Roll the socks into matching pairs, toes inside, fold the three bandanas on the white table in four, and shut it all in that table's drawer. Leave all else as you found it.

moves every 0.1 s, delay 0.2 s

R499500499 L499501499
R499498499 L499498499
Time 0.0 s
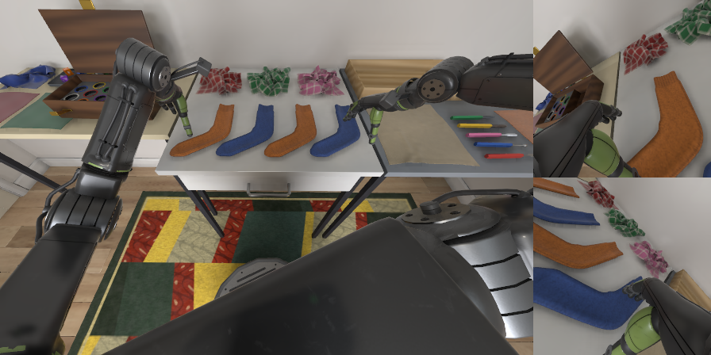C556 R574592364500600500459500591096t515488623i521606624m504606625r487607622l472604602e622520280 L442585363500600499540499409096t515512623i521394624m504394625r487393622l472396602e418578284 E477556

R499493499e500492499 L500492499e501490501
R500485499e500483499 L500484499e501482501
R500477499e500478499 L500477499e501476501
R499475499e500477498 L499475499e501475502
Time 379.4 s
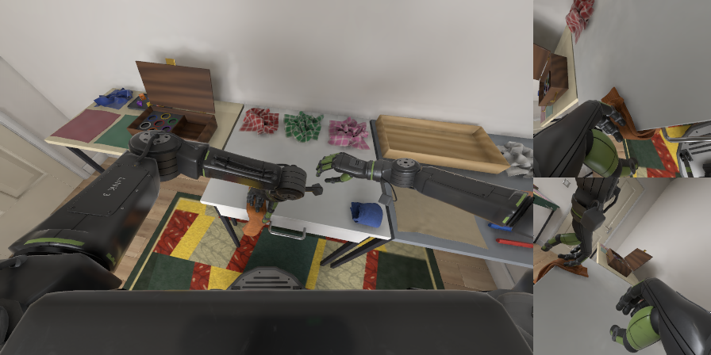C555 R551626343455587521422450538025t515527624i521566625m504566625r487567622l473568610e629566268 L498636314471588462528469409042t515488624i521419626m504442626r487417622l473416610e444570315 E500555

hold
hold
hold
hold
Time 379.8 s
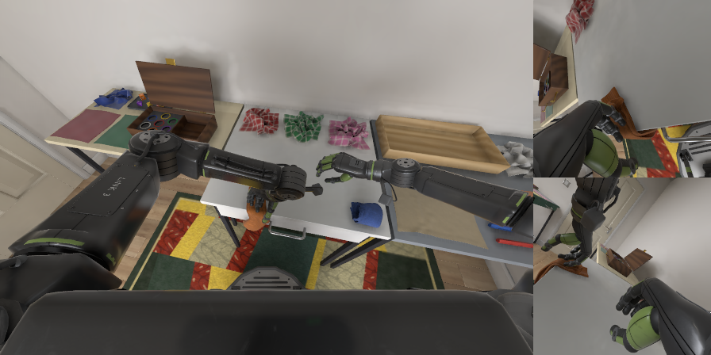C555 R551626343455587521422450538025t515527624i521566625m504566625r487567622l473568610e629566268 L498636314471588462528469409042t515488624i521419626m504442626r487417622l473416610e444570315 E500555

hold
hold
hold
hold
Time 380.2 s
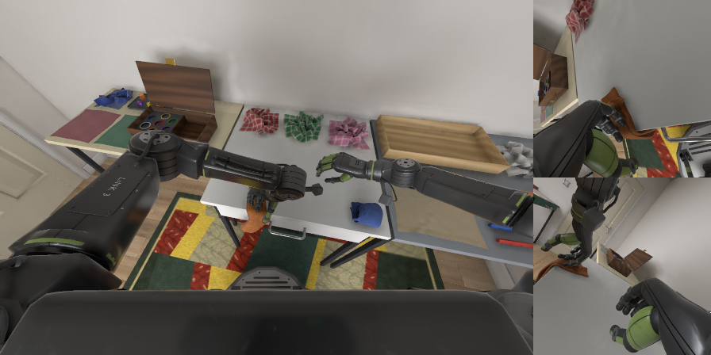C555 R551626343455587521422450538025t515527624i521566625m504566625r487567622l473568610e629566268 L498636314471588462528469409042t515488624i521419626m504442626r487417622l473416610e444570315 E500555

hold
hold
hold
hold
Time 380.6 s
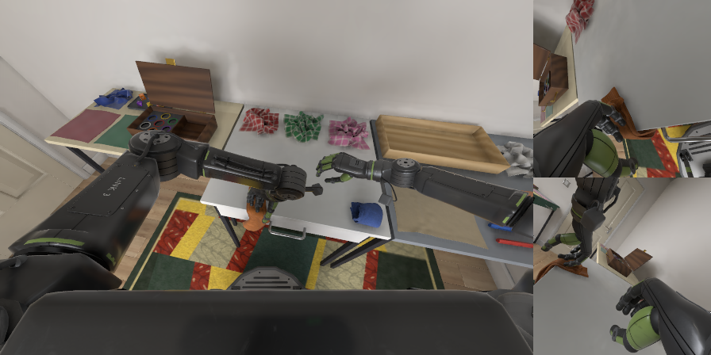C555 R551626343455587521422450538025t515527624i521566625m504566625r487567622l473568610e629566268 L498636314471588462528469409042t515488624i521419626m504442626r487417622l473416610e444570315 E500555

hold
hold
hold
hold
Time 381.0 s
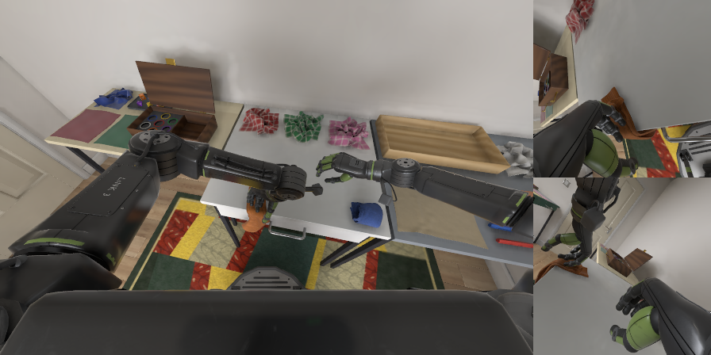C555 R551626343455587521422450538025t515527624i521566625m504566625r487567622l473568610e629566268 L498636314471588462528469409042t515488624i521419626m504442626r487417622l473416610e444570315 E500555

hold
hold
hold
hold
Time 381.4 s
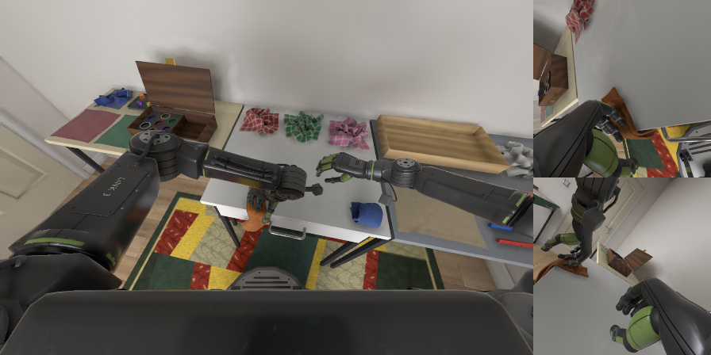C555 R551626343455587521422450538025t515527624i521566625m504566625r487567622l473568610e629566268 L498636314471588462528469409042t515488624i521419626m504442626r487417622l473416610e444570315 E500555

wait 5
L498502500500500496500t500496500i500504500m500495500r500505500l500504500
L497502501501500493500t500501500i500499500m500477500r501500500l500499500
L496501501502500491500t500501500i500499500
L497501501502500490500t500502500i501497500r500498500
L497501503502500489500i501496500m500493499
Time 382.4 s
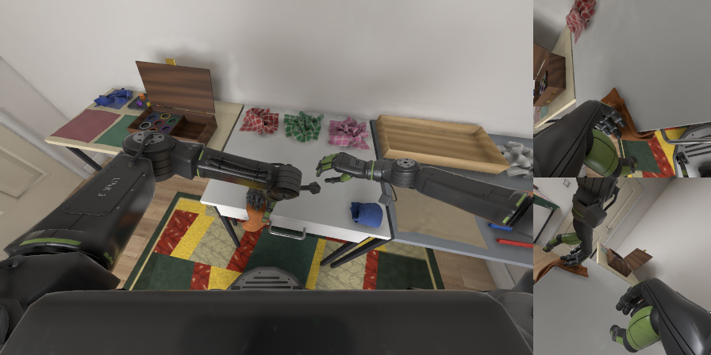C555 R551626342455587521422450538025t515527624i521566625m504566625r487567622l473568610e629566268 L498636314476590463526469409047t515487624i521421625m504430626r488419622l473417610e441570315 E500555

L497502506502499488500
L497502510503499486500i501496500
L498502513504499486500i500495500
L500502516504498489500
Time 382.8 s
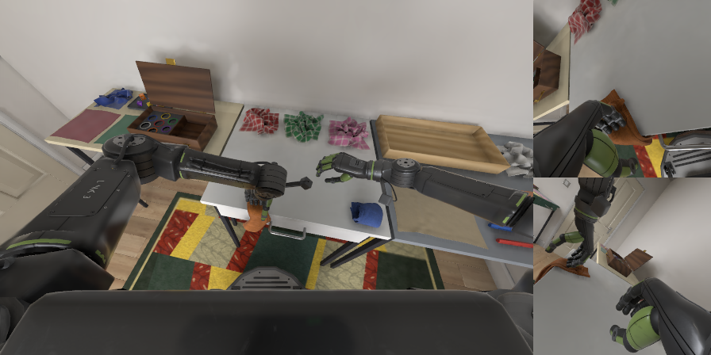C555 R551626343455587521422450538025t515527624i521566625m504566625r487567622l473568610e629566268 L498637317492594466522468408054t515488624i521421625m504418625r487418622l473415610e432571313 E500555

L503502519503497493500e495497499
L507502522502496497500
L510502524502496499500i501496500
L511502525502496500500m500500501
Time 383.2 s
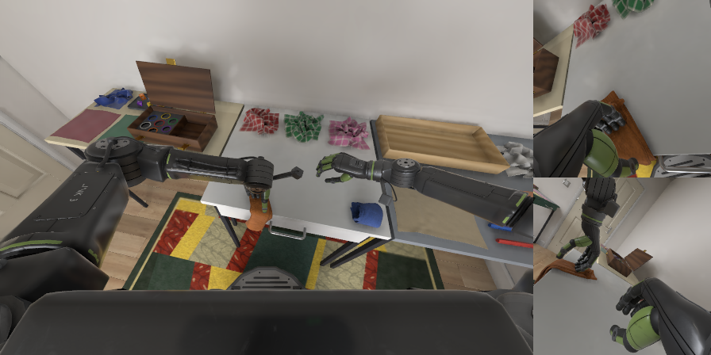C555 R552626343455587521422450538025t515527624i521566625m504566625r487567622l473568610e630566268 L499637324506595471521470407055t515489624i521418625m504418625r487418622l473415610e425571312 E500555

L510502524502496500500
L508502523502496500500
L507502522501496500500
L506502520501497500500i500497501m500499500
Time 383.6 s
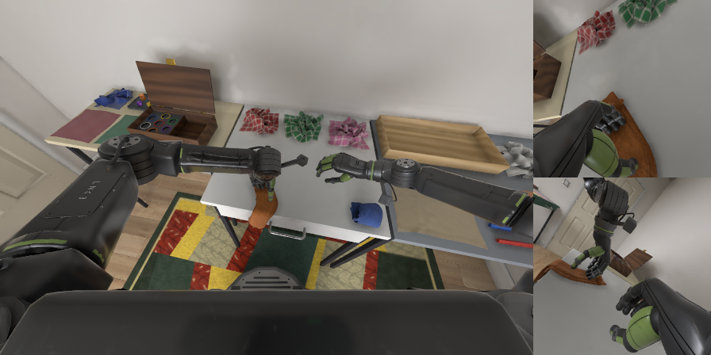C555 R551626343455587521422450538025t515527624i521566625m504566625r487567622l473568610e629566268 L504637335507596474527473408055t515489624i521418625m504419626r487418622l473415610e430571313 E500555

L505503518501498500500
L504502516501498500500i500498501m500498500
L504502515501498500500e509496502
L503503514501498500500i500497500e509496502
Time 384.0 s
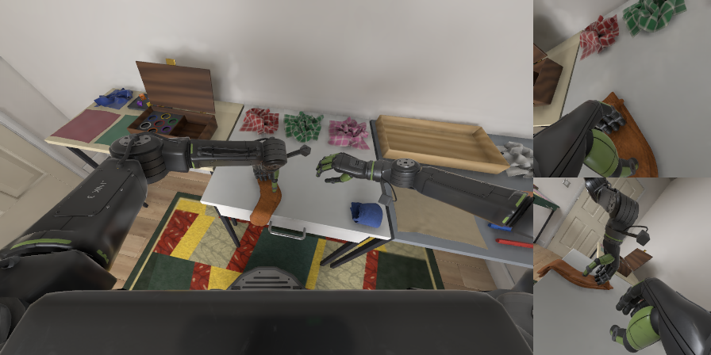C555 R551626343455587521422450538025t515527624i521566625m504566625r487567622l473568610e629566268 L506637344508597475531474408055t515489624i521418626m504419625r487418622l473415610e435571314 E500555

L502503512501498500500
L501502506
hold
L499502500
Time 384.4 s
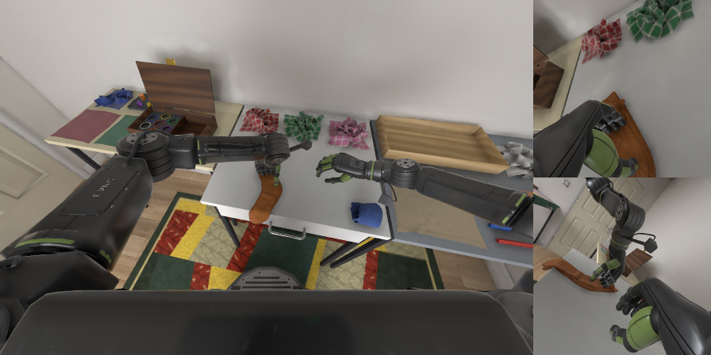C555 R551626343455587521422450538025t515527624i521566625m504566625r487567622l473568610e629566268 L508638350508597477533476409055t515489624i521418626m504418625r487418622l473415610e439570315 E500555

Lm501499500
Li501497499
hold
L500502500
L502502502i500498500
L505502505500500499500m500499500
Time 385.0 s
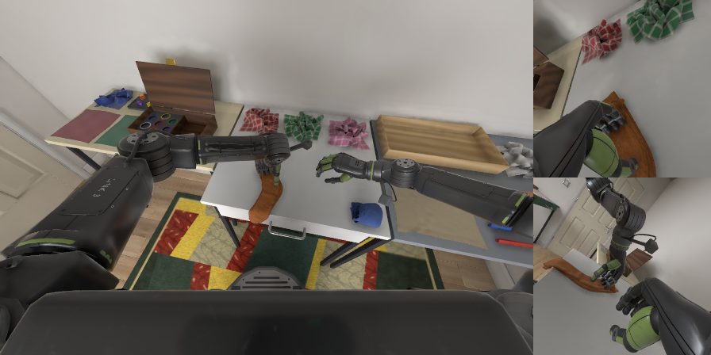C555 R551626342455587521422450538025t515527624i521566625m504566625r487567622l473568610e629566268 L508638350508597477533476409056t515489624i521417625m505418625r487418622l473415610e439570315 E500555

L507502509i500499501
L508502511m499499501
L509502511i500499501
L508502509
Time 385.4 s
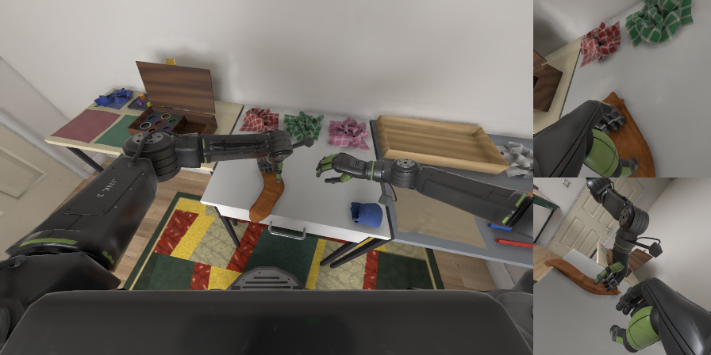C555 R551626342455587521422450538025t515527624i521566625m504566625r487567622l473568610e629566268 L510638353508597478533476409056t515489624i521418625m505418625r487418622l473415610e442570315 E500555

L506502506m500499500
L503502503
hold
hold
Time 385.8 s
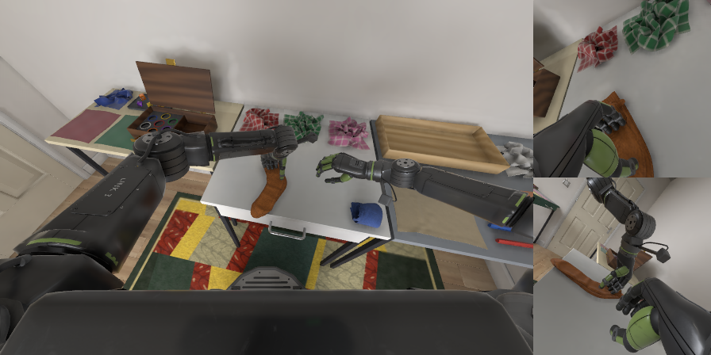C555 R551626342455587521422450538025t515527624i521566625m504566625r487567622l473568610e629566268 L513638357508597478533476409055t515489624i521418626m504418625r487418622l473415610e447570315 E500555

L499501499t500499500i500500499m500501500r500501500l500499500
L499493497501502500500t500498500i500501500r500506500l500506500
L499485494503505501500t500492500i500504500m500502500
L498484492504507501500t500498500i500501500m500501500
L497488488504509501500t500492499i500504499m500503499r500503500l500503499
